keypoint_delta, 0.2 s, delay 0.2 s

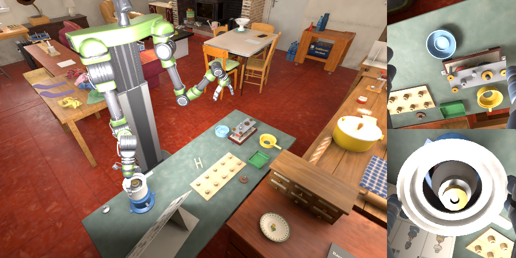R -339 901 612, 0 100 0, 7 0 100, 117, tips 0 -67 146, 12 66 147, -12 66 147. L 202 808 1288, 0 100 0, 91 0 41, 126, tips 0 75 145, 12 -74 147, -12 -74 147. Base. Camera 1875, -2 66 75, 100 3 0

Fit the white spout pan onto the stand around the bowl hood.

R502508504503498513501500483t500511503i500489503m500492502 L500500500 B500500500
